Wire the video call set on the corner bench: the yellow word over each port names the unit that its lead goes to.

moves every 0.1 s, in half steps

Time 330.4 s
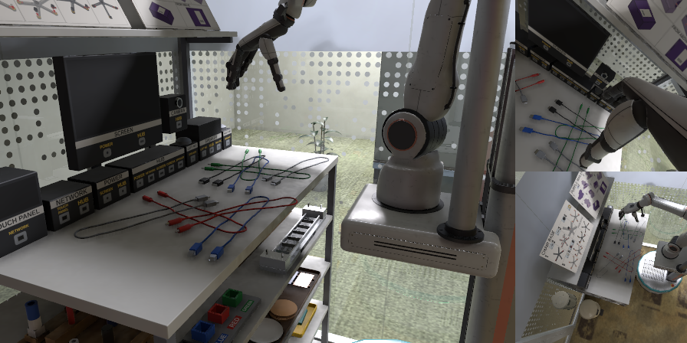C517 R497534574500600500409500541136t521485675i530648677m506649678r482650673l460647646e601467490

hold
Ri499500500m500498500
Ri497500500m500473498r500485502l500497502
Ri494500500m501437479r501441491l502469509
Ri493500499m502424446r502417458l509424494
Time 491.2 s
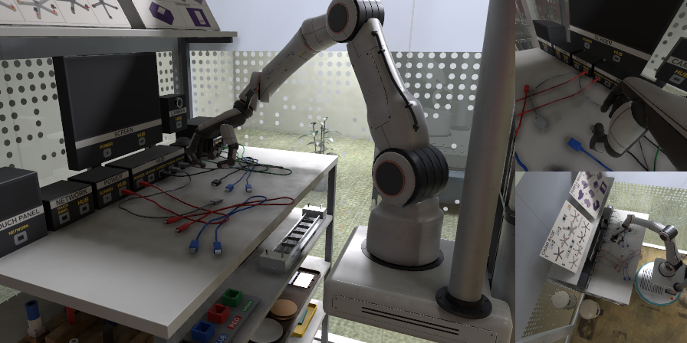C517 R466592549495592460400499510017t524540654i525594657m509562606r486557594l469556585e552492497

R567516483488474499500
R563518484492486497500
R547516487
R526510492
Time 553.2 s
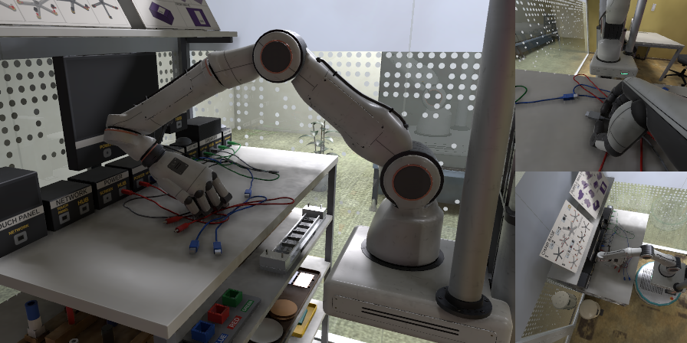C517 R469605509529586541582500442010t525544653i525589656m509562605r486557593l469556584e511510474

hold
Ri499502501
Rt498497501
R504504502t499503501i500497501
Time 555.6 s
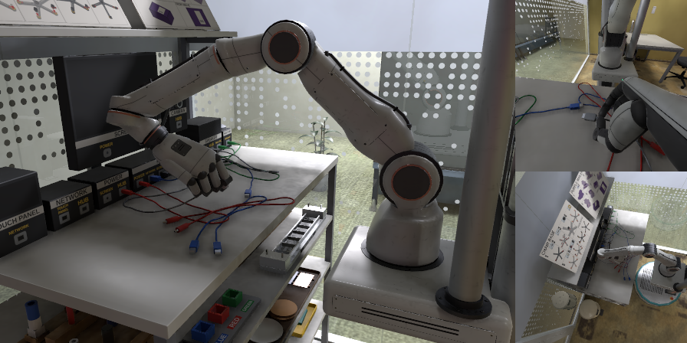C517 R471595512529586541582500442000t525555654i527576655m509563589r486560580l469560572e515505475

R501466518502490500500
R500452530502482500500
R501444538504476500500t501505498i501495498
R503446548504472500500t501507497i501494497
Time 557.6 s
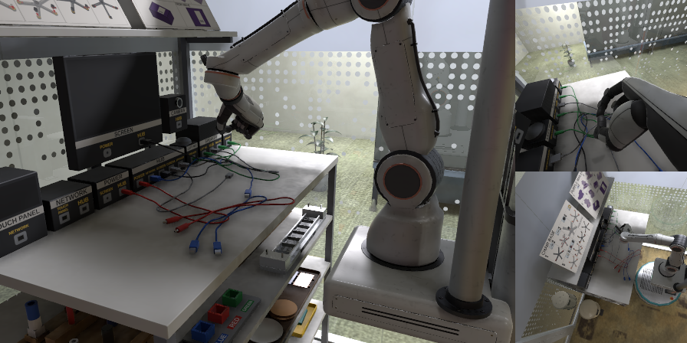C517 R477570575457578546580509559000t524559653i531573656m509564589r486561579l469560572e559482469

R495488567502462506500t501504498i497495497m500501497r500501497l499501498
R474490556502464506500t500499500i496500500m500501496r500501497l499501497
R453494543502466506500t500498500i498501500m500500501r500500501l501500501
R438498526502468506500m500498506r500499505l502498504
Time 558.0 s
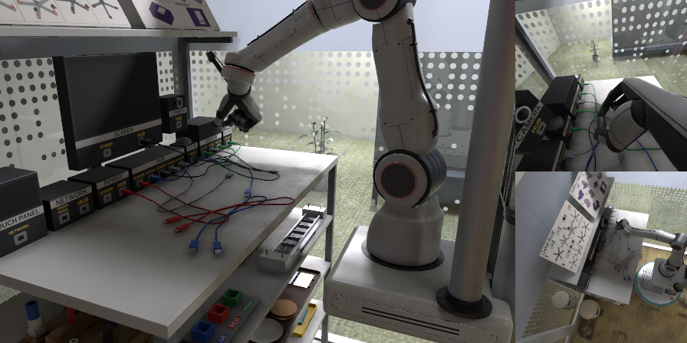C517 R469568585444576533561511579000t524556654i528575657m509564587r486561578l468560571e560481472

R431500515502470506500i500500499m500498508r500498506l502497506
R429500511500474506500m500499506r500498505l501498505
R431500515500476506500t501502500i500498499m500499505r500499504l501499504
R441500518t501507497i501493496m500500502r500499502l501500502
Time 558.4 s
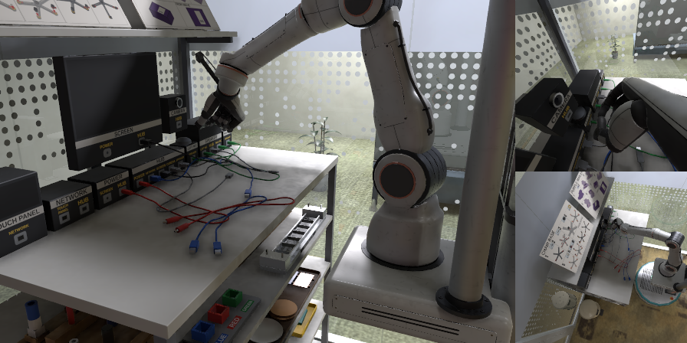C517 R454569588437574522545512589000t524557653i528574656m509562595r486559585l469557577e555484477

R457500515500494504500t502509496i502491495m500501498r500501498l500501498
R476498508t501503498i501496498m500500496r500501496l500501497
Rt500499500i499501500m500500496l500501497
R500498500t500498500m500500498
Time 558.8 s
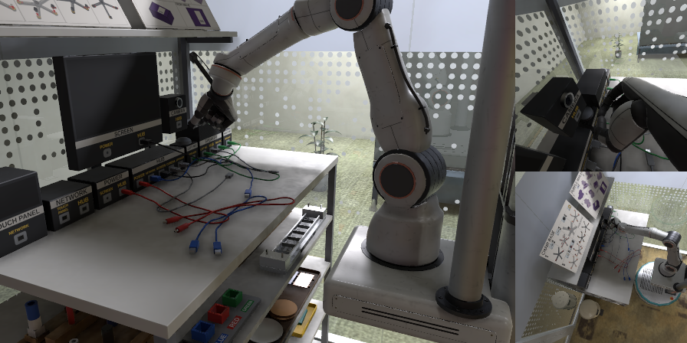C517 R449569590436574521543512589000t524557653i528574656m509563592r486560582l469558574e551485480

Rt500499500i499501500m500500501r499500501l501500501
R502500498500502500500m500500503r499499502l501499502
R509508487500508500500t500497501i500503501m500499505r500499503
R516518477500516498500t500491501i499511501m500499508r500498507l500500504
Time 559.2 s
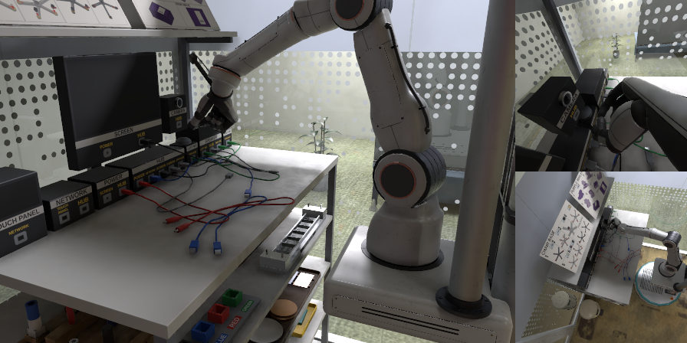C517 R450570589436574523545512588000t524555653i527576656m509562594r486559584l469558576e551485480

R522526470502526496500t501486501i498516500m500500509r500499505l501498507
R522526470502532496500i498513500m500500508l500499505
R520526471500536494500r500500503
R518524473500538494500i499501500l501500502
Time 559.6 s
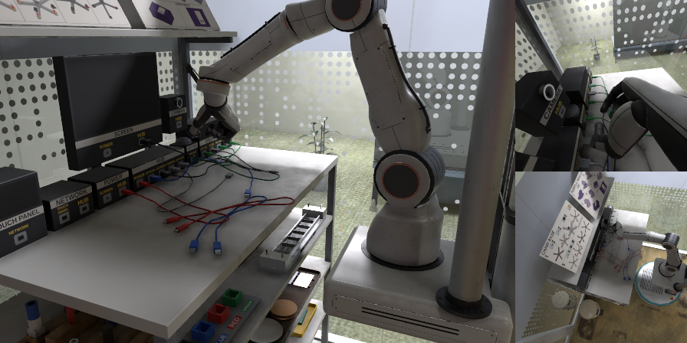C517 R455576583447576538567510574014t524542654i525592657m509562605r486558590l469556582e548486478

R516522475500538494500r500500503l501500502
R516522475500536494500t500501500r500500503
R516520477498536494500r500499502l501499501
R517520479498536494500
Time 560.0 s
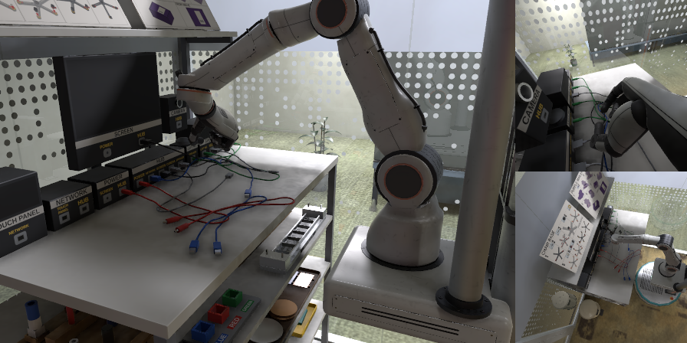C517 R459581578462578550584508553013t524542654i525591657m509562605r486557593l470556584e541489478

R516522477498538494500
R514522477498538494500
R515520479498538494500
R517520481498536496500
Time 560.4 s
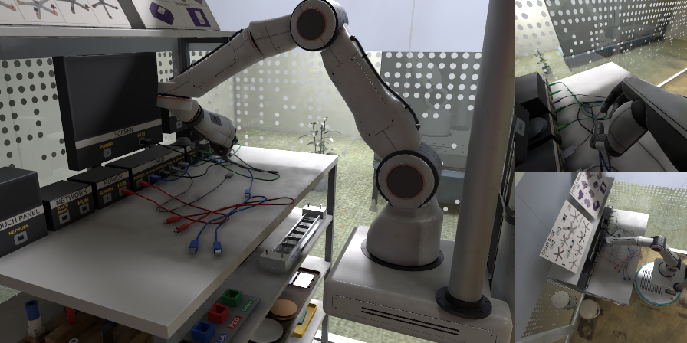C517 R462585575477579556595505531013t524542654i525591657m509562605r486557593l470555584e531495481

R517520479496536496500
R516520477496536496500
R516520475496538496500
R518522475496538496500
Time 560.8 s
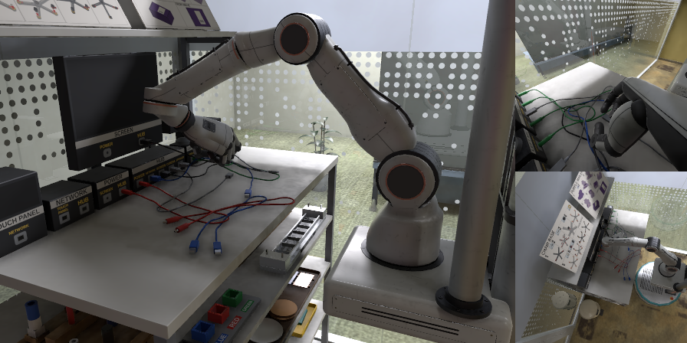C517 R467590569497581558600503501013t524542654i525591657m509562605r486557593l470555584e523502484

R520522475494538496500
R524522472494536496500
R526522470496532498500
R526522468496526498500
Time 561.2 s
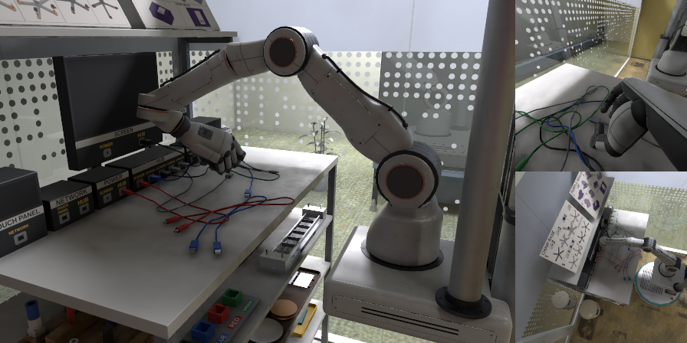C517 R473595563513583554597501476013t524542654i525591657m509562605r486557593l470555584e517508487

R517514479498516498500
hold
hold
hold
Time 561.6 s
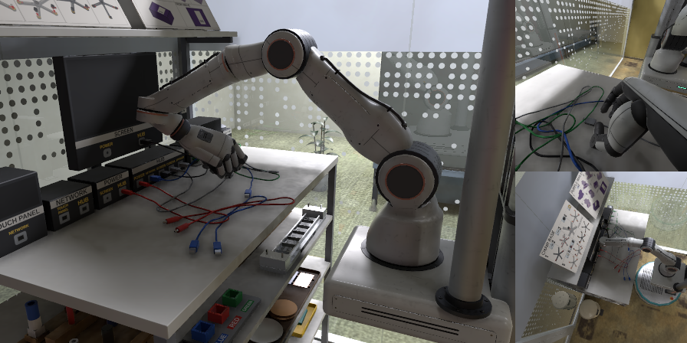C517 R474596561516583553596500471013t524542654i525591657m509562605r486557593l470555584e517509488

R509512513498498500500
R514524525496494502500
R512534523
R507536514498496502500
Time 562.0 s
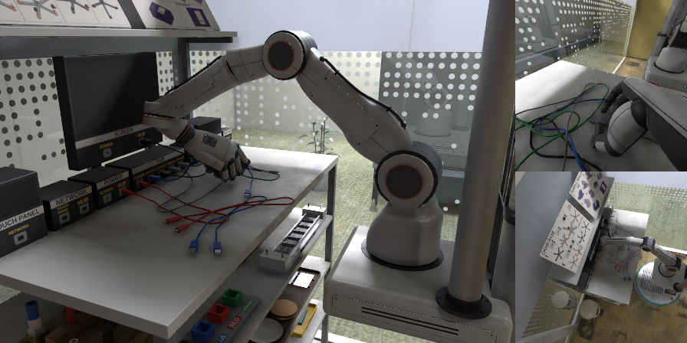C517 R476602565514584552597500474013t524542654i525591657m509562605r486557593l470555584e517510490

R502532504
R502522500500498500500
R502510498
Rt500502500i500497500
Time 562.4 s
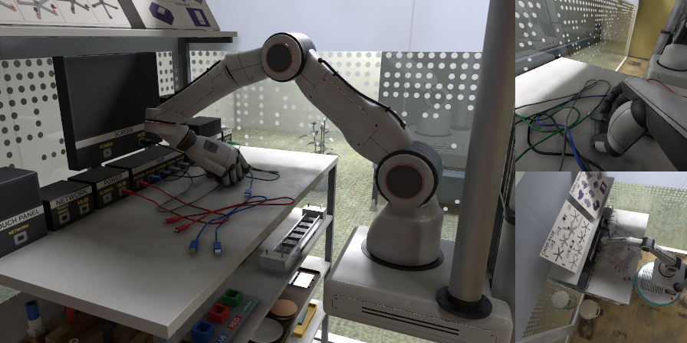C517 R476605565513584552597500475013t525542654i525591656m509562605r486557593l470555584e516511490

Rt500507498i501493498m500500496r500501496l500501497
Rt500512496i501489496r500500496l501500496
Rt500511496i502490496m500500495r500500496l501501496
Rt499509498i501492498m500500495r500500496l501501496
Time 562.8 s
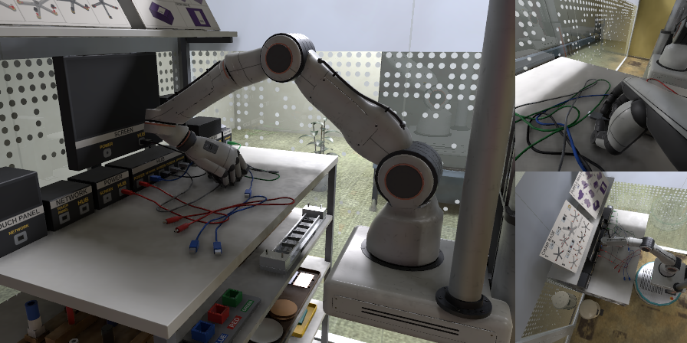C517 R476606565513585552597500475003t526549651i526584653m509562600r486557589l470556580e516511490

Rr500500496
R501498490t499509498i501491498m500500496r500501496l500501497
R499490480t500510497i502490497m500500496r500501496l500501497
R494472474t500511496i502489496m500500496r500501496l500501497
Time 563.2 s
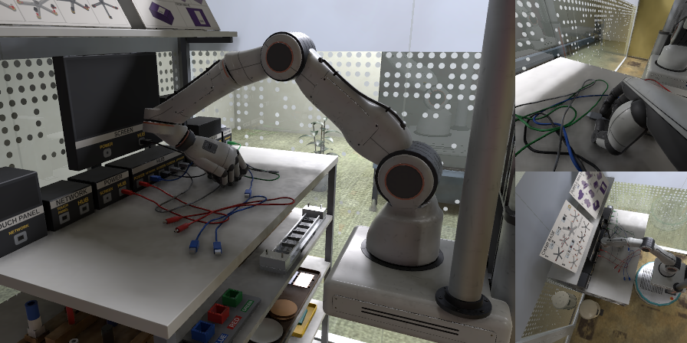C517 R475604562513585551597500475002t525550653i526584656m509562594r486558584l470558576e516510489

R494452478t500510496m500500496r500501496l500501497
R497446486t501511496m500501496l500501497
R499452492t501512495i502488494r499502498l500501498
R502472498t501513495m500502498
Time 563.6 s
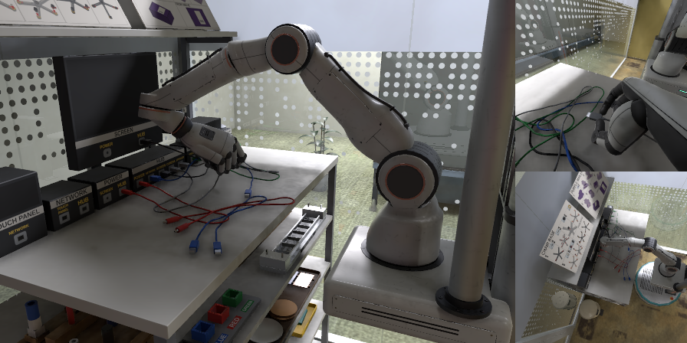C517 R474595560513585552597500475002t525550654i526584656m509563590r486559580l469559573e519507487

R502490500r499502499
hold
Rt501508497i501491496r500502499
Rt501505498i501494497
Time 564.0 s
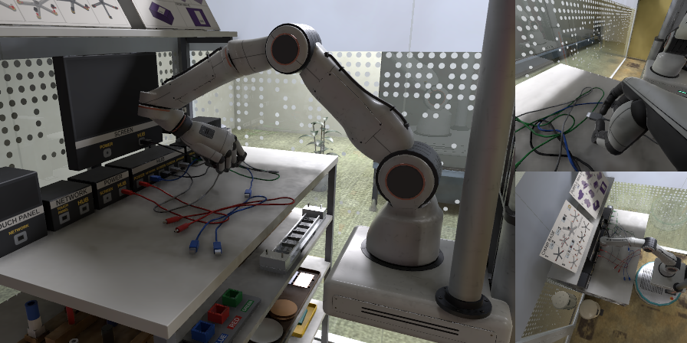C517 R474594560513585552597500475003t525550654i526584656m509564589r486561579l469559572e519507487

hold
Ri501494497
R505492508
R509480519
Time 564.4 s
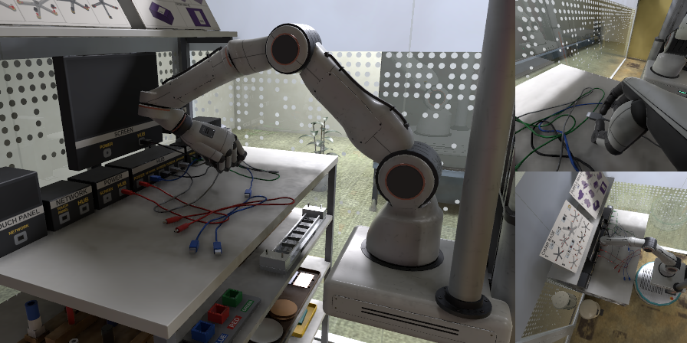C517 R475593561513585552597500475003t525550654i526584656m509564589r486561579l469559572e519507487

R514470533
R515466539
R517468545
R517474547500498500500
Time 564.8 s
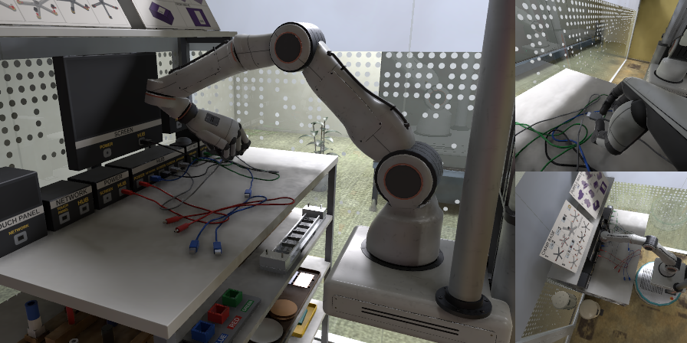C517 R478586570513585551597500475003t525550654i526584656m509564589r486561579l469559572e521506489

R517480549502494500500
R518486551502488500500
R520488551502484500500t501506498
R520490551502482500500
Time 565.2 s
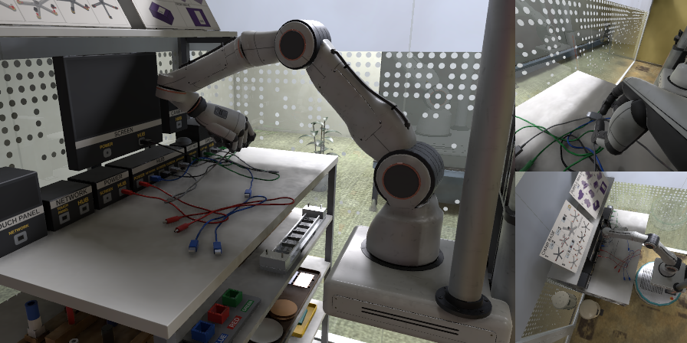C517 R481584580509585552599500483003t525550654i526584656m509564589r486561579l469559572e524505492

R520490551502480500500t501507497i501492496
R520490551502480500500t501506497i501494497
R520490551502480500500t501508497i501493497
R517490549502482500500t501509496i502491496
